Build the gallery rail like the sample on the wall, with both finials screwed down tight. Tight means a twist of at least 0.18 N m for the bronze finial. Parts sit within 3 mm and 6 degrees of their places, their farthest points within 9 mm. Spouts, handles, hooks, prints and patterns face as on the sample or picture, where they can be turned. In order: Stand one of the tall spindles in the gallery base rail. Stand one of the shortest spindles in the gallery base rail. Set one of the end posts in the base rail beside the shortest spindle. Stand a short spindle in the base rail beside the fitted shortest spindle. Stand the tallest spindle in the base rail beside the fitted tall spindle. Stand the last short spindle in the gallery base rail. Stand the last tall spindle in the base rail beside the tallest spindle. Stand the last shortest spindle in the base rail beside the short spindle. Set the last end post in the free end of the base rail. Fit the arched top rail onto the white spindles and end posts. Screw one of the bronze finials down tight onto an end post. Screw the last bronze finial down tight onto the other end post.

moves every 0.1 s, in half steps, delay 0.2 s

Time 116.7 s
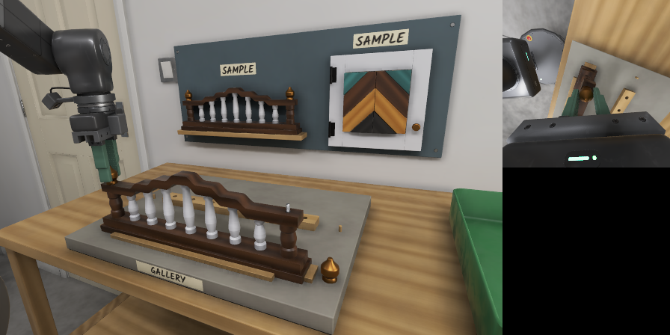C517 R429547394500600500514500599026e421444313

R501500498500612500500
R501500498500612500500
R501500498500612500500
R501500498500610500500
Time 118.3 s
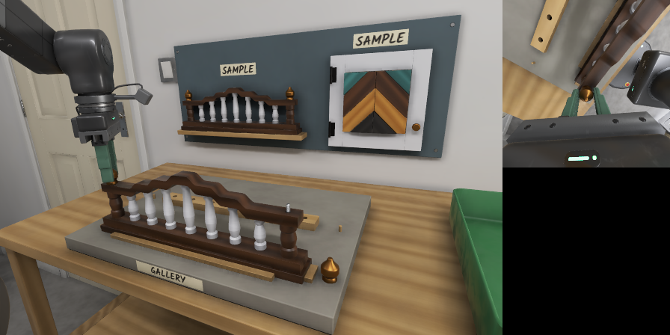C517 R429547393499600500516500401027e421444313

R501500498500596500500
R501500498500608500500
R501500498500482500500
hold
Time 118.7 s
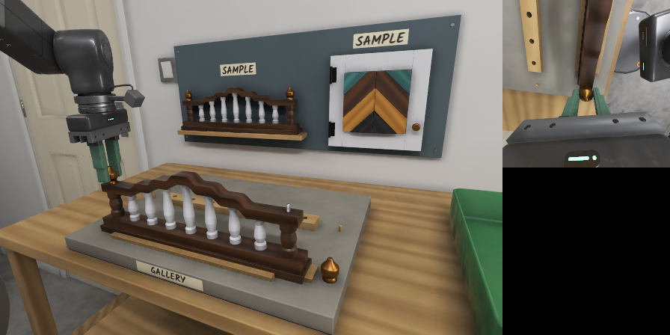C517 R429547394499600500467500406027e421444313

hold
hold
hold
R498498499500530500500
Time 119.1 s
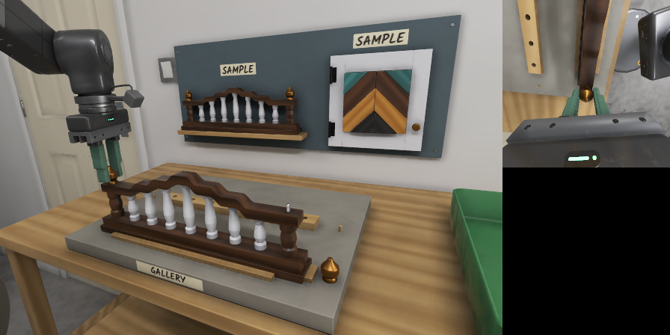C517 R429547393499600500474500403026e421444313

R498498499500562500500
R500498500500576500500
R501500498500578500500
R501500498500578500500
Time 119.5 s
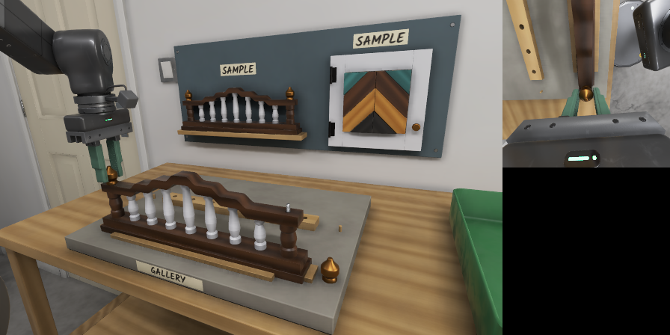C517 R429547394499600500454500411027e421444313

R501500498500572500500
R501500498500546500500
hold
hold
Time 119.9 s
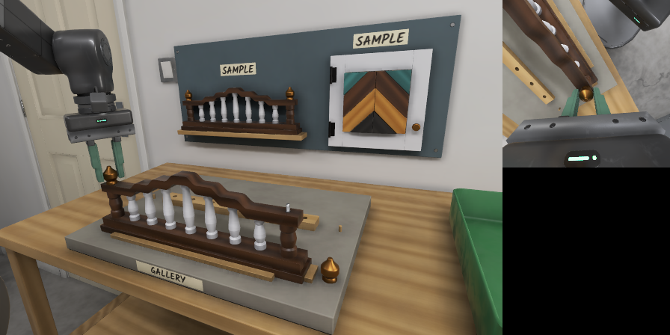C517 R429547394500600501414500448027e421443313

hold
R500498500500502500519
hold
hold
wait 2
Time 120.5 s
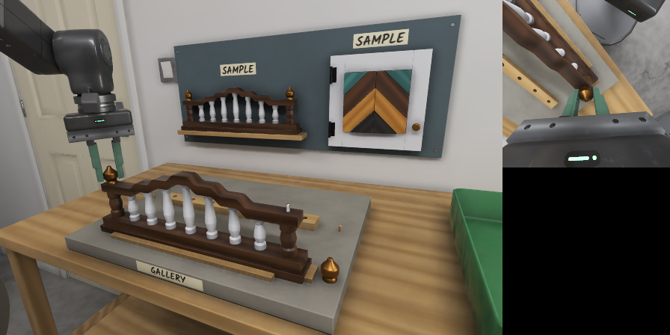C517 R429547394500600501411500455025e421444313

hold
R501490498
R501468498
R510450493500498500500
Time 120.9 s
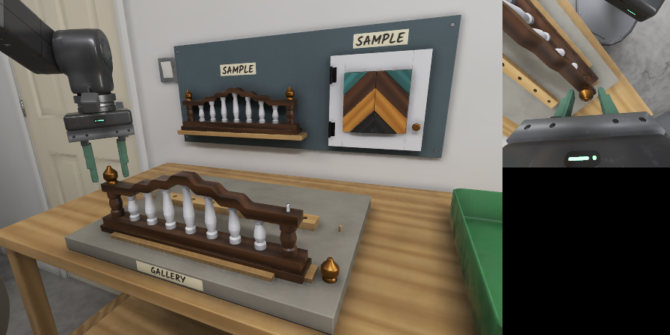C517 R429547394500600501411500455045e421443313

R530442481500494500500
R555456466500488500500
R578482453500480500500
R590502446500476500500
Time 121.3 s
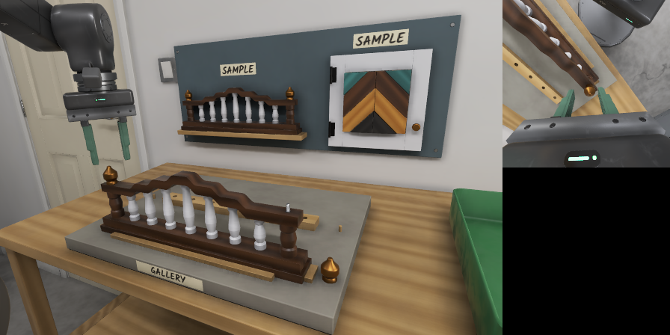C517 R434536391500600501412500452045e422443307

R594506445500476500500
R595506444499476498500
R595506444499476498500
R595508444499476498500
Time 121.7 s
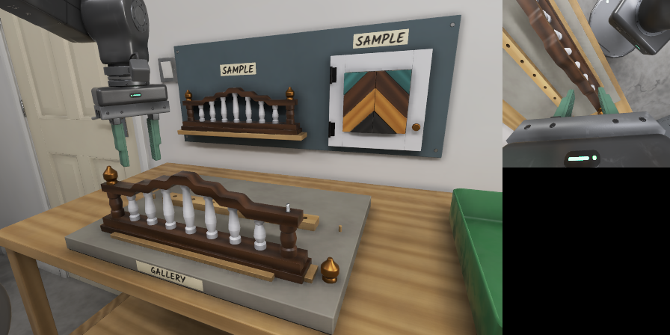C517 R453536380499600501422500438045e422443300

R595508444501476498500
R595506444500476500500
R595506444498476499500
R594508445499476498500
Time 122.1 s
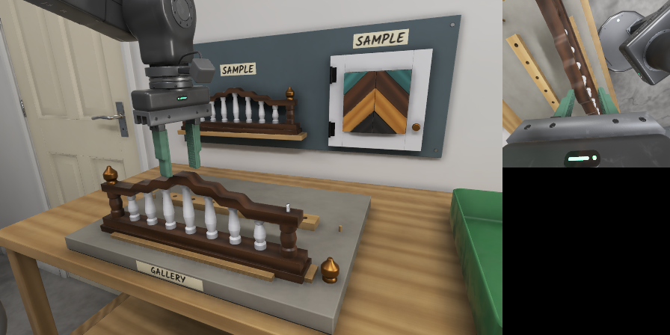C517 R473538367499600501434500425045e421443300

R594508445499476498500
R595506444499476498500
R595508444499476498500
R596508446499478498500
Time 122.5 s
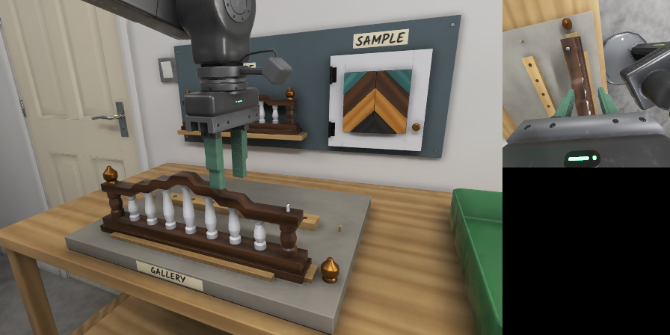C517 R494539355498600501449500414045e424443305

R596506446499476498500
R590520455498476499500
R579544470500476500500
R561568496501480498500
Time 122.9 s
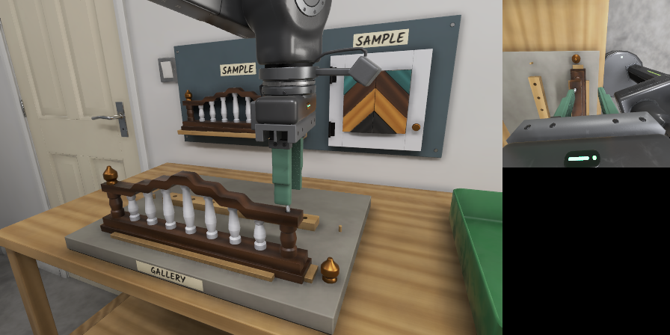C517 R514541343499600501465500407045e435444311

R538586521499484498500
R517582528499490498500
R505564518
R500538506
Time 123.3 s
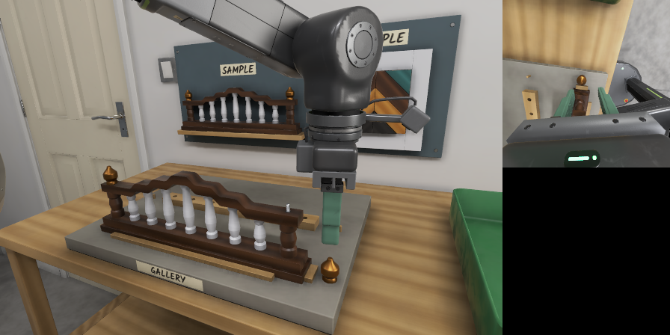C517 R526556344498600500478500402045e450448318

hold
hold
hold
hold
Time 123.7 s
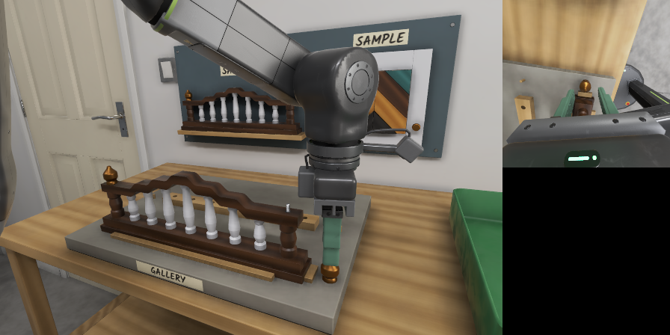C517 R526563345499600500478500402045e455450322

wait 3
R498518501
R498538501
R499544502
R499538502
R498522501
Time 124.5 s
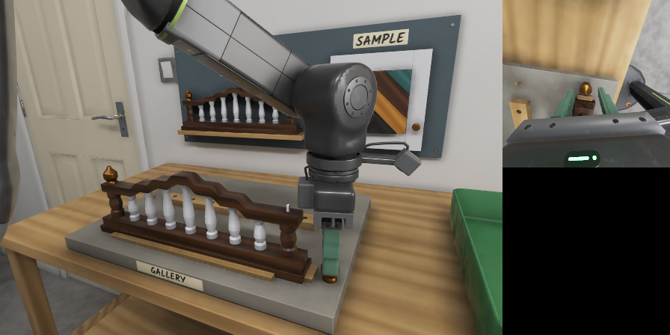C517 R526568346499600500478500402045e457451323

R498506499
hold
R498498499500500500460
R498498499500500500460
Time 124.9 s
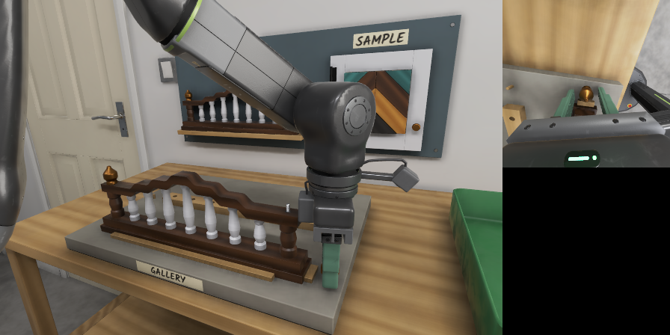C517 R526573346499600500478500402045e460453325

R498500499500500500460
hold
hold
R498498499
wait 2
R498498499500500500472
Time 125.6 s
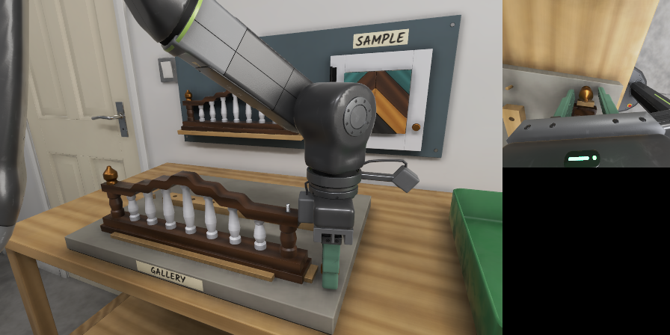C517 R526573346499600500478500402045e460453325

hold
R498496499
R498480499
R498460499
R498440499
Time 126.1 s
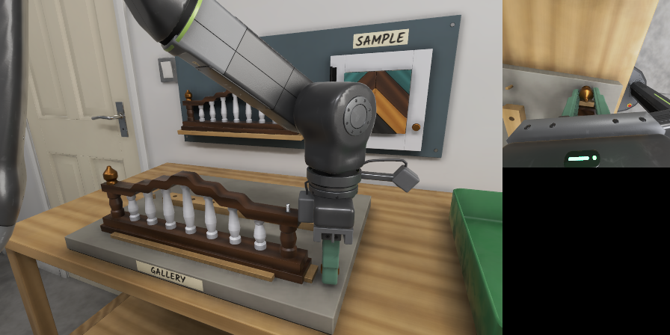C517 R526573346499600500478500402026e460453325

R498428499500496500500
R498428499500484500500
R496436501500472500500
R491442504500468500500
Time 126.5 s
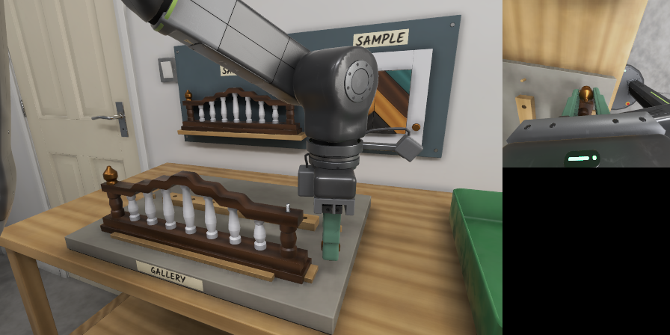C517 R526561346499600500479500402026e454450321

R481444507500466500500
R470452512500466500500
R458462517500466500500
R450470521500466500500
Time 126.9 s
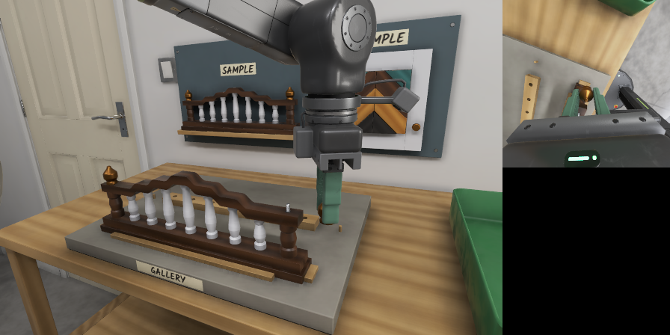C517 R524548347499600500502500400026e447447318

R453476520500466500500
R463494514500472500500
R476512510500470500500
R488514505499444502500
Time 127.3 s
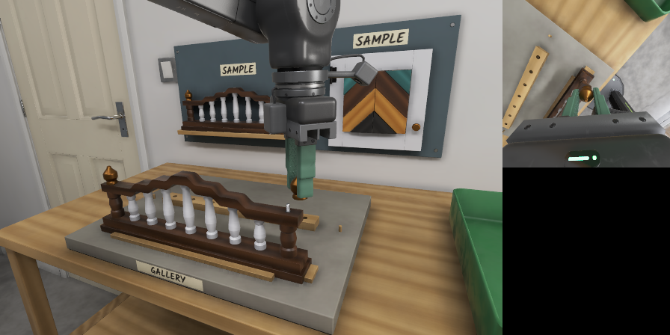C517 R515541351499600500528500404026e439445315

R496504501499416502500
R498500499500402500500
R498500499501398498500
R498500499500398500500
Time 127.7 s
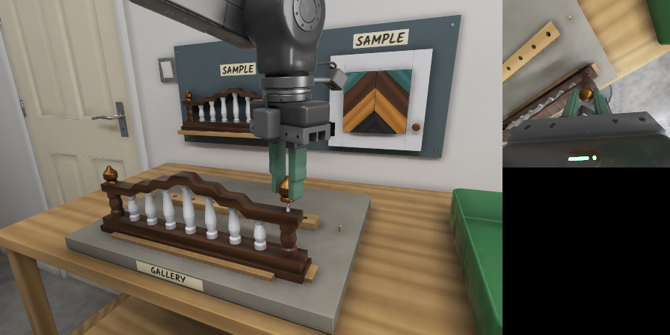C517 R512543352499600499565500424026e438445315

R500498500500398500500
R500498500500398500500
R498498499501398498500
R498500499501398498500
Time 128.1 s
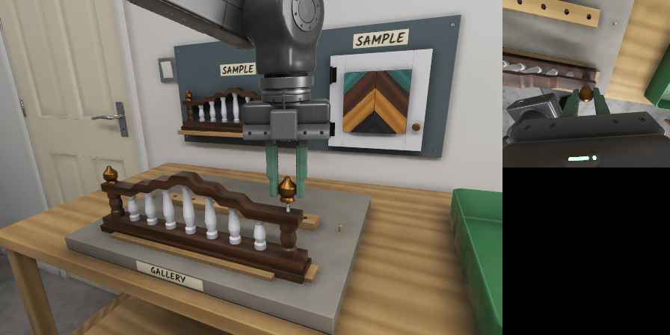C517 R512543352500600499599500490026e438445315

R498500499500400500500
R498500499500400500500
R498498499500398500500
R498498499500398500500
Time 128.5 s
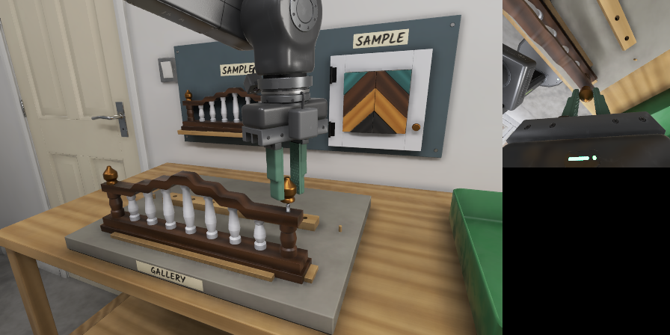C517 R512543352501600499579500561026e437445314

R498498499500398500500
R498500499500398500500
R498500501501404498500
R498500501501440498500
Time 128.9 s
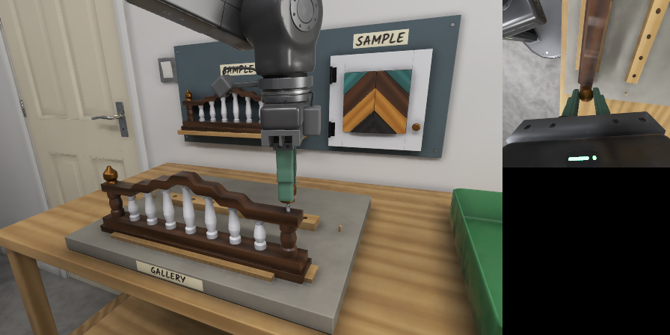C517 R512543352501600500514500599026e437445314

R498498499500478500500
hold
hold
R498502499
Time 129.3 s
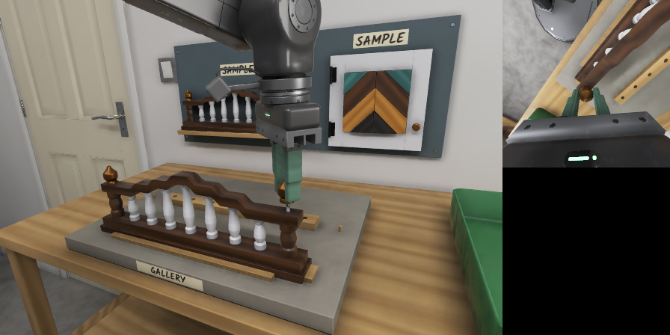C517 R512543352501600500468500595026e437445314

R498504499
R500506500
R500508500
R498506499
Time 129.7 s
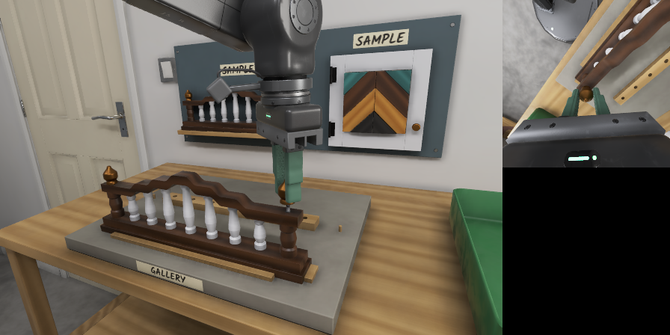C517 R512544352501600500468500595026e437445314

hold
hold
R498506499
R498512499500508500500
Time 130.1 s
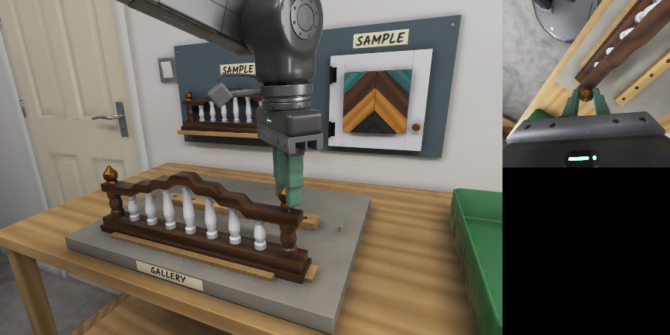C517 R512545352501600500468500595026e438445315

R498508499500546500500
R498502499500586500500
R498502499500604500500
R498502499500610500500
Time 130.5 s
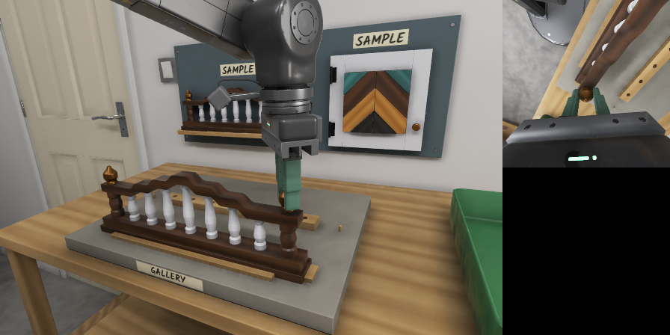C517 R512546352501600500491500600026e438445315

R498502499500610500500
R498502499500610500500
R498502499500610500500
R498502499500610500500
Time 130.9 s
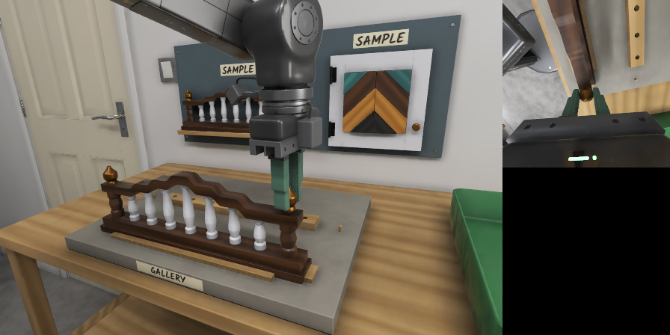C517 R512547352501600499566500575026e439445315

R498502499500610500500
R498502499500610500500
R498502499500610500500
R498502499500610500500
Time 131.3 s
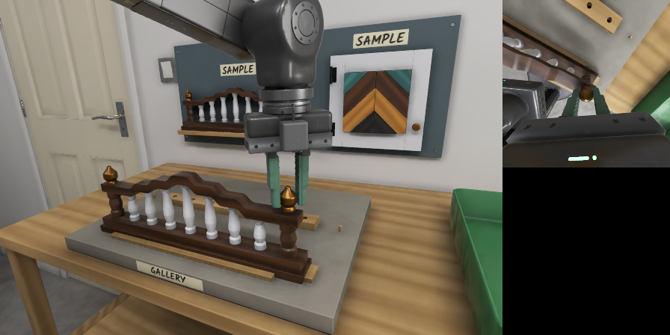C517 R512547352500600499600500503026e439445315

R498502499500610500500
R498502499500610500500
R498502499500610500500
R498502499500610500500
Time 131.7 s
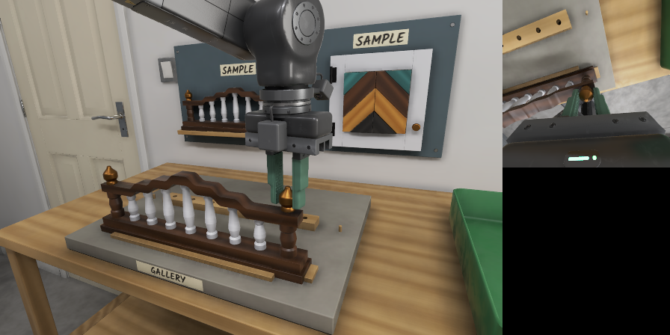C517 R512547352499600499571500429026e439445316

R498500499500610500500
R498500499500612500500
R498500499500610500500
R498500499500608500500
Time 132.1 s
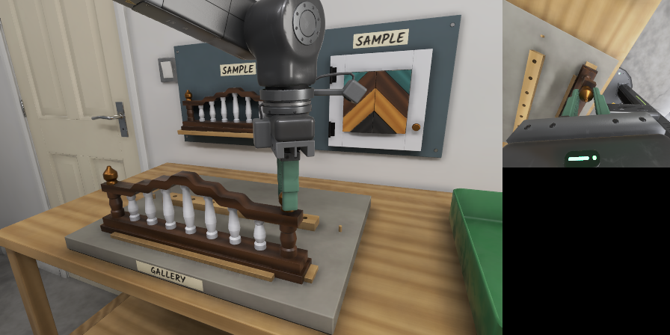C517 R512547352499600500497500400026e439445315

R498500499500610500500
R498500499500610500500
R498500499500608500500
R498500499500608500500
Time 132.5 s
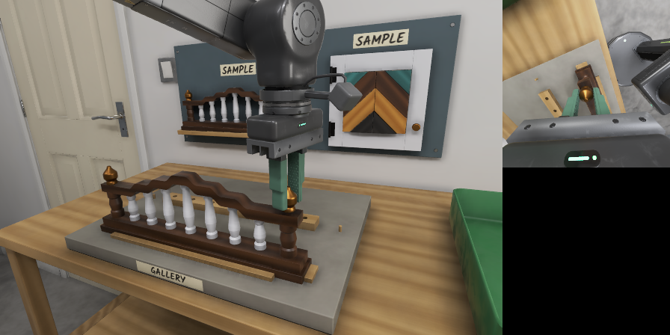C517 R512547352499600501424500435026e439445315

R498500499500608500500
R498500499500610500510
R498500499500610500507
R498500499500602500500
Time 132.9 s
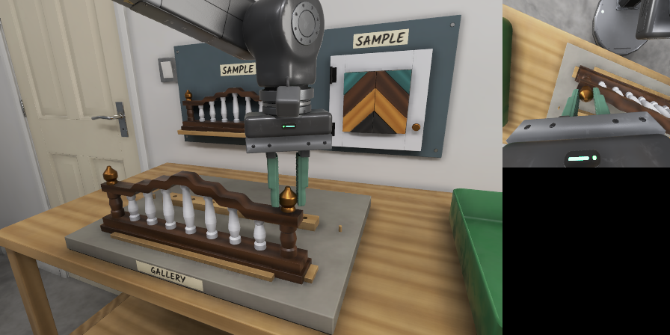C517 R512547352500600501401500510026e439445315

R498500499500562500500
R498500499500522500500
hold
hold
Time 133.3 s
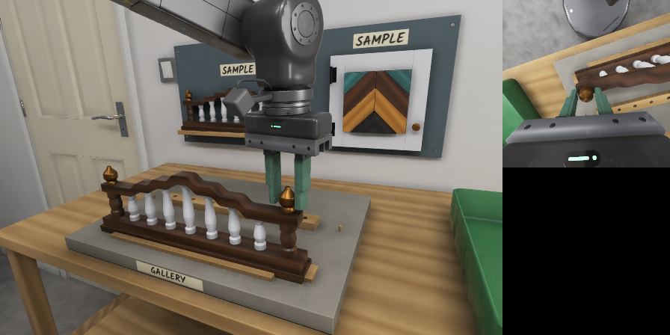C517 R512547352500600501423500564033e439445315

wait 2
R498500499500454500500
R498500499500408500500
R498498499500390500500
R498498499500388500500
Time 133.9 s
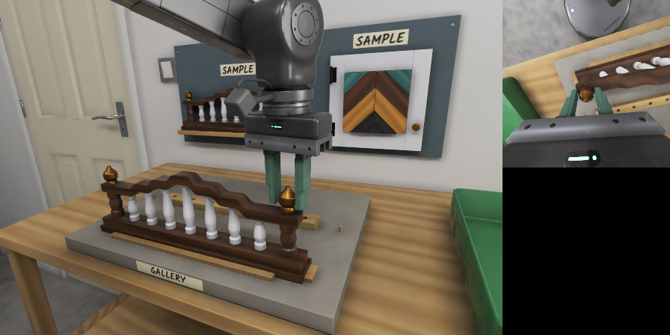C517 R512547352500600501415500553033e439445315

R498498499500388500500
R498500499500388500500
R498500499500390500500
R498498499500390500500
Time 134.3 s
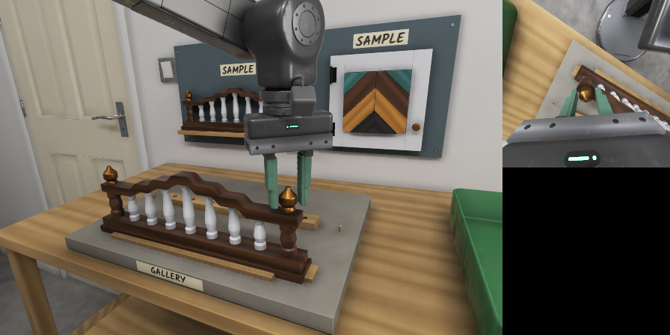C517 R512547352500600501404500473033e439445315

R498498499500388500500
R498498499500388500500
R498500499500388500500
R498500499500388500500
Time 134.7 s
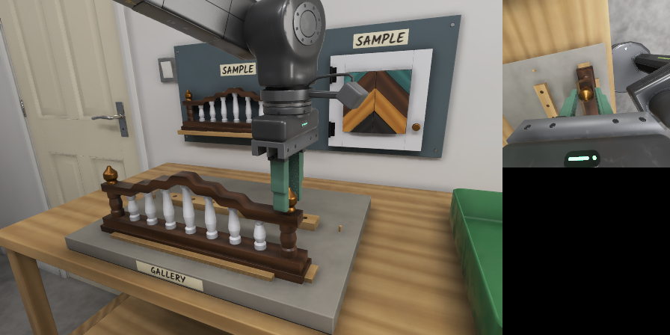C517 R512547352499600500455500411033e439445315

R498498499500390500500
R498498499500390500500
R498498499500388500500
R498500499500388500500
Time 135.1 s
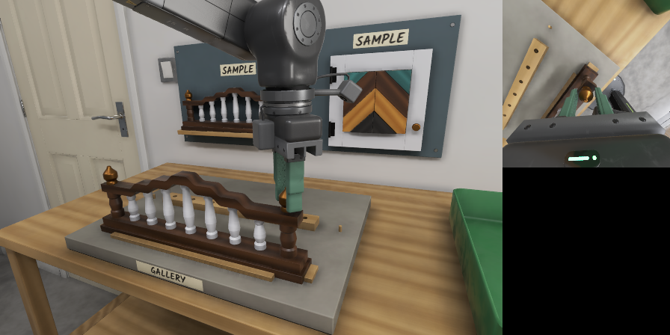C517 R512547352499600500537500407033e439445316

R498500499500390500500
R498498499500390500500
R498498499500388500500
R498498501501388498500
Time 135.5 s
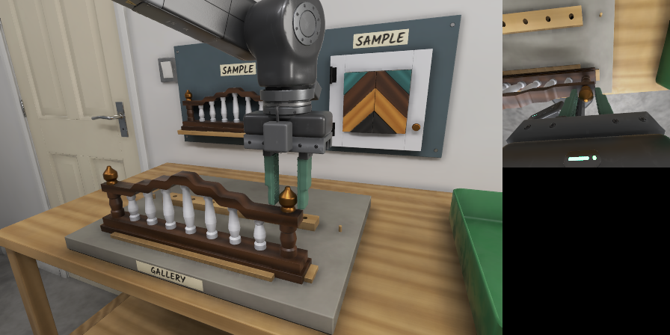C517 R512547352499600499594500465033e439445316

R498500501501388498500
R498500499500388500500
R500498500500390500500
R500498500500390500500
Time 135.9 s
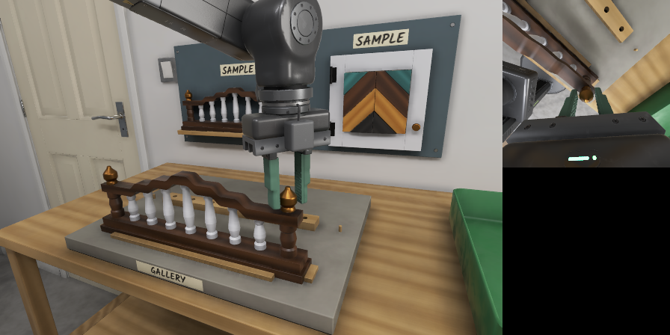C517 R512547352501600499589500546033e439445315

R498498499500388500500
R498500499500388500481
R498498499501390498500
R498498499501396498500
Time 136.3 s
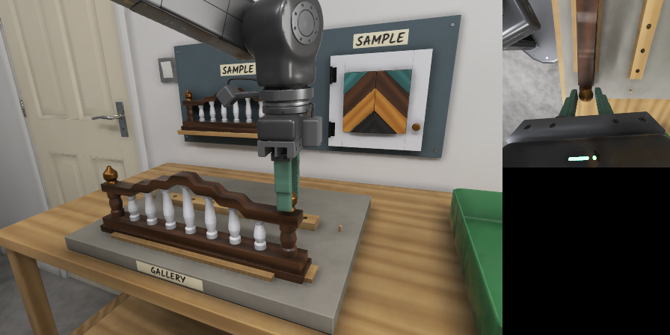C517 R512547352500600500525500597033e439445315

R498498499500434500500
hold
hold
hold
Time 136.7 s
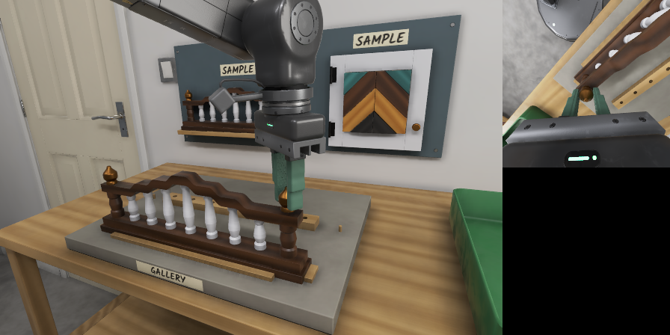C517 R512547352501600500457500590026e439445315

hold
hold
R498498499500546500500
R498498499500592500500
R498498499500610500500
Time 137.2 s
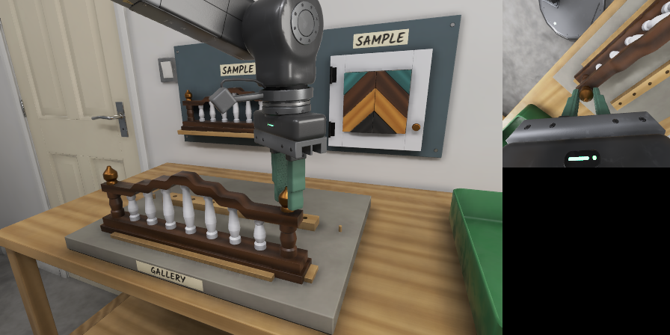C517 R512547352501600500460500592026e439445315

R498498499500612500500
R498498499500612500500
R498500499500610500500
R498500499500610500500
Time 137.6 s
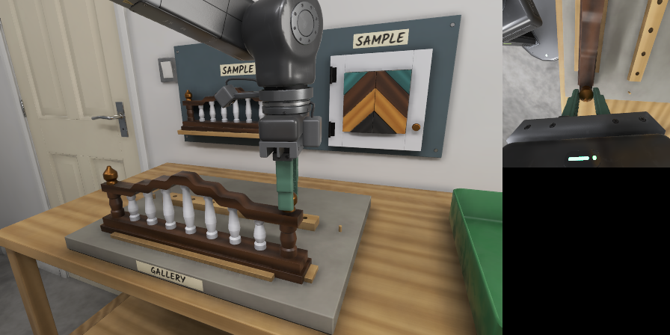C517 R512547352501600500540500592026e439445315

R498500499500612500500
R498500499500612500500
R498500499500612500500
R498500501500612500500
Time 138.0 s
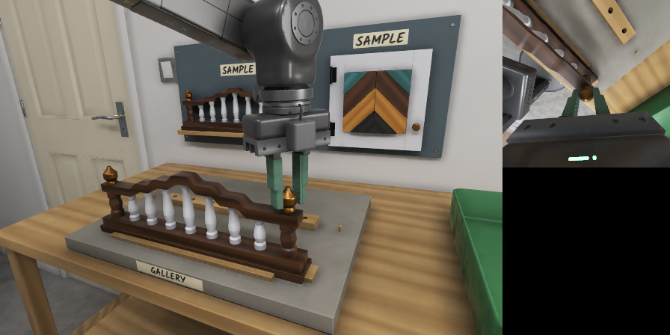C517 R512547352500600499595500532026e439445315

R498500501500612500500
R498500499500610500500
R498500499500610500500
R498500499500612500500
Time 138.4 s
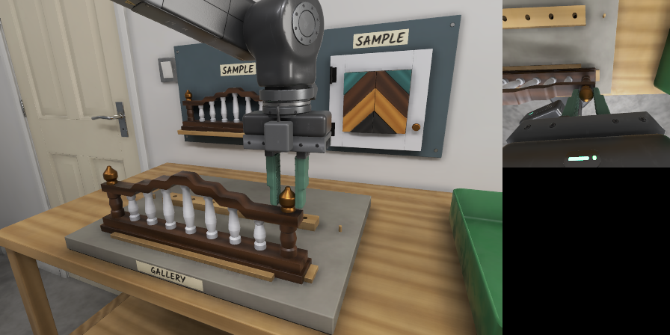C517 R512547352500600499587500451026e439445316

R498500499500612500500
R498500499500612500500
R500500500500612500500
R500500500500612500500
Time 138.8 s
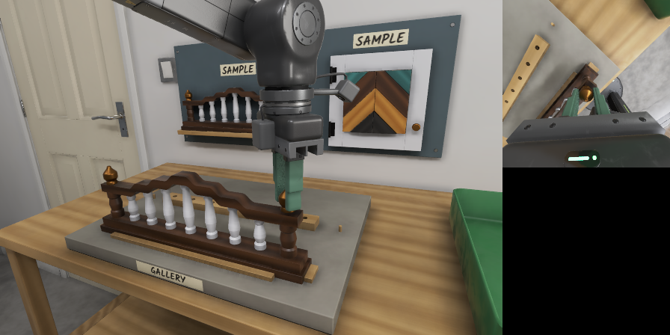C517 R512547352499600500522500402026e439445316

R500500500500610500500
R498500499500610500500
R498500499500612500500
R498500499500612500500
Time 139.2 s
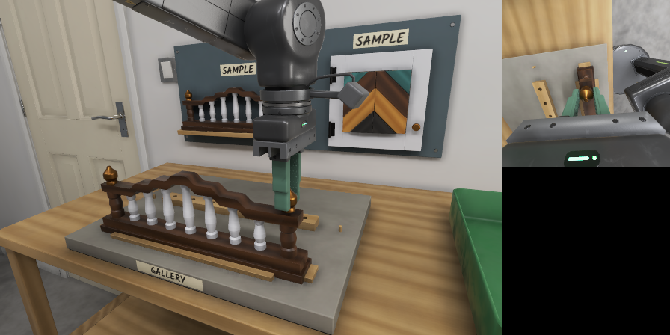C517 R512547352499600500443500418026e439445316

R498500499500612500500
R498500499500612500500
R498500499500610500510
R498500499500610500507
